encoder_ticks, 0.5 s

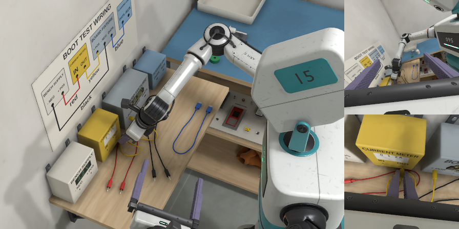R joints 103 38 -116 99 -116 67 89, 598 -228 44, 50 -16 -85, -32 -95 0, 11. L joints 48 42 0 107 -49 84 -48, 378 145 402, -5 -100 -7, -95 7 -32, 128. Torso joints 336. Camera 279 835 1427, 9 -65 -75, -99 -12 -1
3216,2479,734,3179,723,2808,3063,11,2589,2521,2052,3268,1492,3002,1504,128,336

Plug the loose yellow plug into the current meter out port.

3223,2466,713,3145,727,2783,3051,0,2592,2520,2048,3265,1490,3003,1504,128,335
